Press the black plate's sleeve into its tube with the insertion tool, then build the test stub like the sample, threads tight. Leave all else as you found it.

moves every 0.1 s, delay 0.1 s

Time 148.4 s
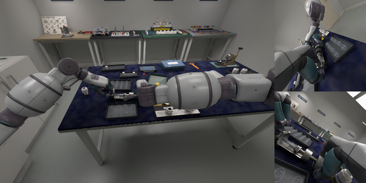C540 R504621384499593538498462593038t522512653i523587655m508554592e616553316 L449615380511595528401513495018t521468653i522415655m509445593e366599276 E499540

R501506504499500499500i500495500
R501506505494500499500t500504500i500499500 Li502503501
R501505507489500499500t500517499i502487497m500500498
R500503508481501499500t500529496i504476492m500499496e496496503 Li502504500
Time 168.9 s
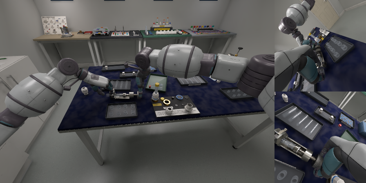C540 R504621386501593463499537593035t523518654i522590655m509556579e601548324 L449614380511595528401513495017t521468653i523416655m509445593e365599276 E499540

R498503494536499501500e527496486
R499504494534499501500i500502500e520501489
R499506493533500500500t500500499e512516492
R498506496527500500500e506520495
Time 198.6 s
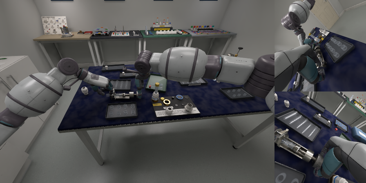C540 R503621386501598479499521598036t523519653i522594654m508556578e607548322 L449614380511595528401513495017t521468653i522416655m509445593e365599276 E499540

R500505494534500501500t500505499i500498500e516511490
R499506495531500500500t500505499e510519493 Li502507499
R498505498519500500500t500505499e503515497
Rt500505500
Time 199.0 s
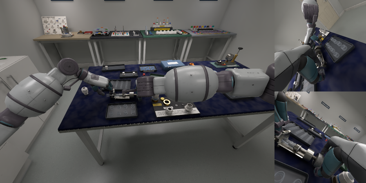C540 R503622384500597523499477597034t523520653i522593654m508556578e614552317 L449615380511595528401513495017t521468653i522416655m509445593e365599276 E499540

hold
Li502506499
Rt500502500i500501500m500499514
R499503502502499500500t500514498i501488498m500499512
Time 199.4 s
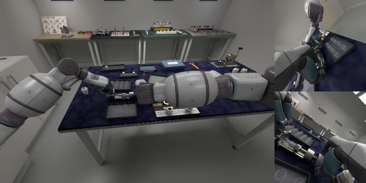C540 R502622384500594534499466594033t522521653i522593654m508556578e614553317 L449615380511595528401513495017t521468653i523416655m509445593e365599276 E499540

R499503502504499500500t501526495i503476495m500500506
R499503502505500500500t503534492i505469492m500500496
R499503502504500500500m500500496
R499503502500500500500t503533492i505469492m500500496
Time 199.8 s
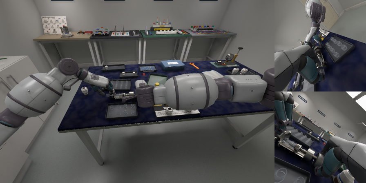C540 R502622384499592538498462592029t522523653i522591654m509555588e614554317 L449615380511595528401513495017t521468653i523416655m509445593e365599276 E499540

R499503504496500500500m500500496
R499502505492500500500i505468491
R499501506487500500500m500500496
R499501508477500500500e496495503
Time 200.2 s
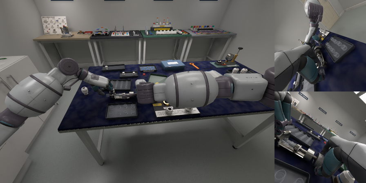C540 R502622384499595531498469595029t522523653i523591654m509554582e614554317 L449615380511595528401513495017t521468653i523416655m509445593e365599276 E499540

R499501509467500500500e491493506
R499501510463500500500t503534491i504470492m500501498
R499502510463500500500
R499503510463500500500
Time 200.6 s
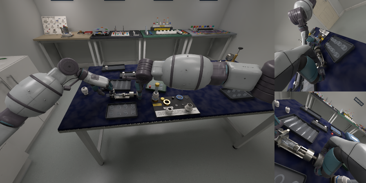C540 R502622385500599486498514599030t522523653i523590654m509555579e610550320 L449615380511595528401513495017t521468653i523416655m509445593e365599276 E499540

R499503510463500500500
R499501510464500500500e454504519
R499498508467500500500e455503516
R499499505479500500500
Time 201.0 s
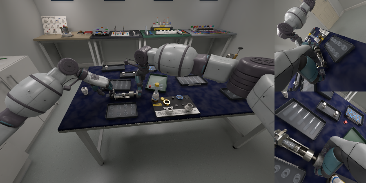C540 R502621386501579438498562579030t522523653i522590654m509556578e595551326 L449615380511595528401513495017t521468653i523416654m509445593e365599276 E499540

hold
hold
hold
R500501503497500500500t501524495i503478495
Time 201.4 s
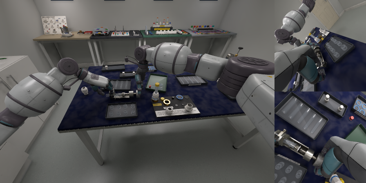C540 R502620386501571430498570571029t523523653i522591654m509556578e587552329 L449614380511595528401513495017t521468653i523416654m509445593e365599276 E499540

Rt500507499i501493499
R500503500511500499500t500499500i500501500
R500504497527500499500 Li502505501
R501504495536500500500t501500500i500501500
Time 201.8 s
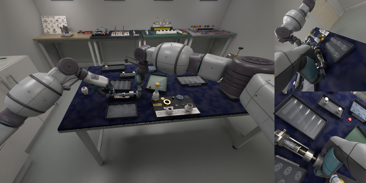C540 R502621386502579439499561579032t523521653i522592654m509556578e590551328 L450614379511595528401513495017t521468653i523416655m509445593e366599275 E499540

R500504493537500501500i500501500
R499504493536500501500t500500499i500502500e536497483
R499504494536500501500i500501500e526494487
R499504495535500500500t500501500i500499500e518501490 Li502506499
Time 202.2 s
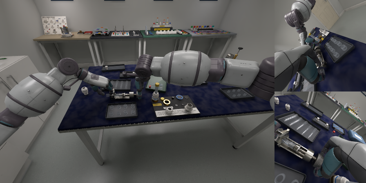C540 R502621385501599490498510599035t523519653i522593654m509556578e608549321 L449614380511595528401513495017t521468653i522416656m509445593e365599276 E499540

R499506494534500500500i500499500e512515492
R498507496527500501500e508519494
R498506499514500501500t500502500
Rt499503500i500499500m500499514
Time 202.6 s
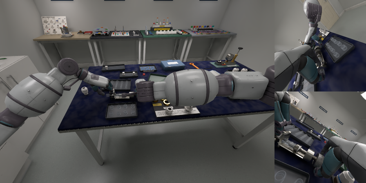C540 R502621384499594533499467594034t523519653i522593654m509556578e614552317 L449615380511595528401513495017t521468653i523416655m509445593e365599276 E499540

Rt499507499i500495500m500499512 Li502505499
Rt500511499i501491499m500500505
Rt500509499i501493499m500500496
Rt500510499i501492499m500500496
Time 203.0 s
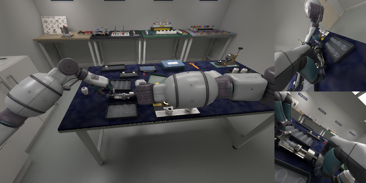C540 R502622384499594534499466594031t522521653i522591654m509555588e614553317 L449615380511595528401513495017t521468653i523415655m509445593e366599276 E499540

R500503502501500499500t500520497i502483497m500500496
R499503502503500499500t502531493i504472493m500500497
R499503502504500500500t502534492i505469492m500500496
R499503502504499500500t502534492i505468491 Li503507500
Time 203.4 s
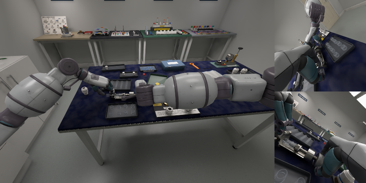C540 R502622384500593537499463593029t522523653i522590654m509554583e614554317 L449615380511595528401513495018t521468653i523415654m509445593e366599276 E499540

R499503503502500500500m500501497
R500503504498500500500
R500503505493500500500
R500502506488500500500
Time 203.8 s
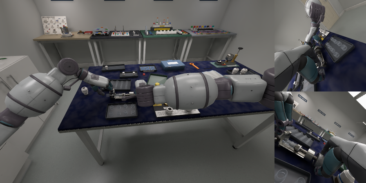C540 R502622384499593536498464593030t522523653i522590654m509555579e614554317 L449615380511595528401513495017t521468653i523415655m509445593e366599276 E499540

R500501507479500499500e498496502 Li502507499
R500501509469500499500e491494506
R500501510464500500500
R500501511463500500500
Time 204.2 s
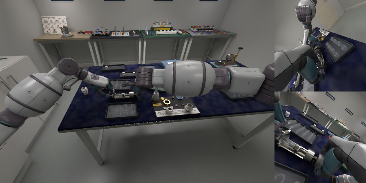C540 R502622385501600503498497600030t522522653i522589654m509555579e612552318 L450614380511595528401513495017t521468653i523415655m509445593e365599276 E499540

R499502511463500500500
R500503510463500500500
R500501510463500500500e456504518
R499498509464500500500e452504517
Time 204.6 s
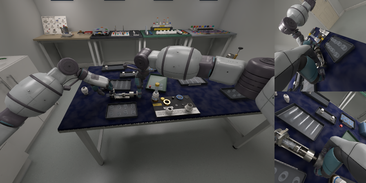C540 R502622386501591458498542591030t522522654i522589654m509555579e600551324 L450614380511595528401513495017t521468653i523415654m509445593e366599276 E499540

R499499506476500500500e464504512
R500499504490500500500 Li502507500
hold
R500500502
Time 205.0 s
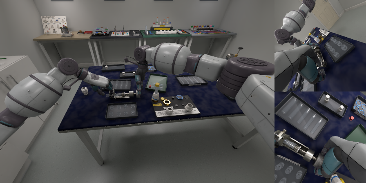C540 R502621386501572430499570572030t523522654i522590654m509555579e587553328 L449615380511595528401513495017t521468653i523417654m509445593e366599275 E499540

R500501502498500500500t501528494i504475494m500500499 Li502505500
R500501503496500500500t500511499i501490499m500500499
R500500503t500499500i500499500m500500501
R500502501510500500500i500500499m500500501
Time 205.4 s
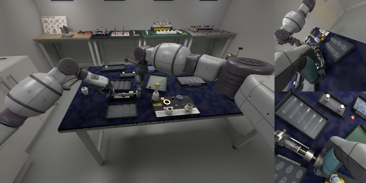C540 R502620386501570429499571570031t523522654i522591655m509555579e586553329 L449615380511595528401513495017t521468653i523417655m509445593e365599276 E499540

R500505498526500500500t500499500i500500499
R501504494535500500500t501500500i500501500e548490483 Li502505500
R500503493538500500500t501499500i500502501e545490482
R499504493537500501500e537496483
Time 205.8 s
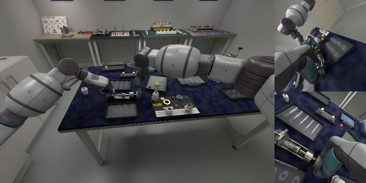C540 R502621386502592462499538592035t523519654i522592654m509555580e599550325 L449615380511595528401513495017t521468653i523416655m509445593e365599276 E499540

R499504494536500501500t500500499e528497486
R499504494535500501500e520502489
R499505494534499500500e514514491
R498506495528499500500t500502500i500499500e508519494
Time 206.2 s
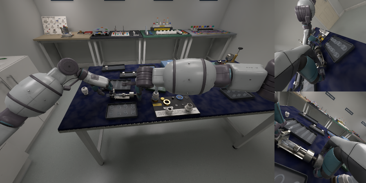C540 R502621385500599515499485599037t523517653i522593655m509555580e612548319 L449615380511595528401513495017t521468653i522415655m509445593e365599276 E499540

R498505499515500501500
Rm500499502
Rt499501500i500501499m500499505
R499504502500500499500i500501500
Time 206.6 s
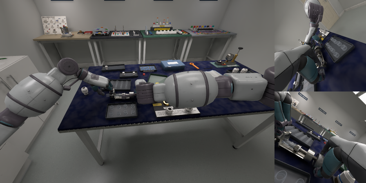C540 R502621384499594534499466594035t523518653i522593655m509555581e614553317 L449614380511595528401513495017t521468653i522415655m509445593e365599276 E499540

Rt499502500 Li502506499
hold
R500503503500500500500t498501500i500498500m500500509
R500503502502500500500t498500500i500495500
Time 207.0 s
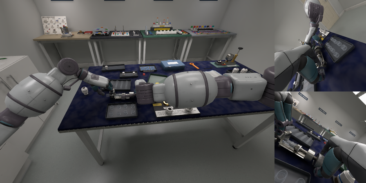C540 R502621384499594534498466594035t523519653i522594655m509554584e614553317 L449615380511595528401513495017t521468653i523415655m509445593e366599276 E499540

R500504502504500500500i500495500
R500504502505500500500i500495500
Rt500511499i501492499m500500499
R499505503500500500500t501524496i503480495m500500496
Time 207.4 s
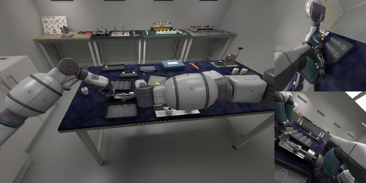C540 R502621384499592539499461592033t522518653i522590655m509554593e614555317 L449615380511595528401513495017t521468653i523415655m509445593e366599276 E499540

R499505504495500500500t502535493i505470491 Li502507500
R500504505490500499500t502534492i505469490m500500496
R500503507484500499500t502535492i505469491m500500496
R500502509474500500500m500500496e496494503
